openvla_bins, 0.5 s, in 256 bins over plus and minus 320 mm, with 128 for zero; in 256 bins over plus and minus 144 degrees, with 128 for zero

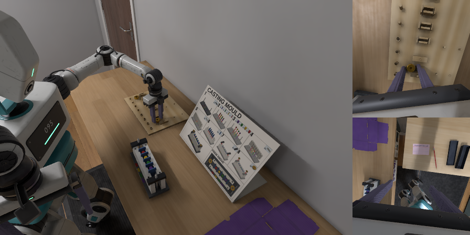R -269 241 492, 0 75 67, -85 35 -39, 128. L -102 4 1177, 0 75 67, 69 -48 54, 40. Base. Camera 822, 0 -75 -67

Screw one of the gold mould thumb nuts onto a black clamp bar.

128 128 128 128 128 128 255 128 130 130 128 128 128 0 128 128 128
